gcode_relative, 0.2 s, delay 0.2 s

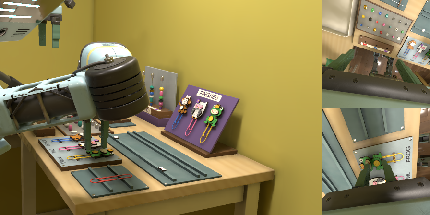R 409 -201 34, 1 0 -100, -99 11 -1, 32. L 426 193 264, 0 0 -100, 0 -100 0, 110. Base. Camera -38 -1115 346, 57 80 -20, 82 -57 5

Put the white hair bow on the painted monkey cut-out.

T1 G91 G1 X7.0 Y-10.5 Z2.4 A0.0 B0.0 C6.2 S29.2
